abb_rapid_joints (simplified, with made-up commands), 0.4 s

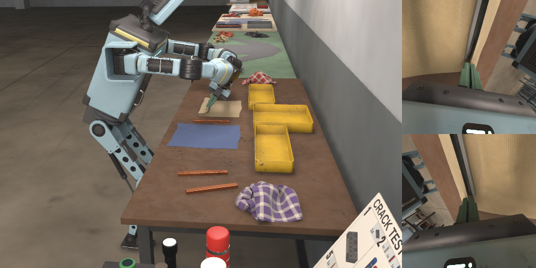R joints 116 20 -103 83 -60 92 -29, 436 -88 44, -53 0 -85, 85 -3 -53, 2. L joints 104 23 -86 83 108 -103 -26, 440 102 45, -53 -1 -85, -85 -2 53, 2. Torso joints 416. Base. Camera 651 -2140 701, -12 92 -37, 99 12 -1
T_ROB_R: MoveAbsJ [115.5,20.4,-103.5,83.1,-60.1,92.2,-28.7], v10, fine, tool0;
T_ROB_R: g_MoveTo 2.1;
T_ROB_L: MoveAbsJ [104.0,23.1,-86.0,83.5,108.0,-103.4,-25.6], v10, fine, tool0;
T_ROB_L: g_MoveTo 2.2;
Set_torso [416.0];
Set_base [0.0,0.0,0.0];

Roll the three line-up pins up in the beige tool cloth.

T_ROB_R: MoveAbsJ [113.9,18.6,-103.7,78.0,-59.2,94.4,-31.4], v60, fine, tool0;
T_ROB_R: g_MoveTo 0.5;
T_ROB_L: MoveAbsJ [103.1,21.2,-86.4,78.5,108.6,-105.0,-28.3], v50, fine, tool0;
T_ROB_L: g_MoveTo 0.0;
Set_base [0.0,-0.2,0.0];
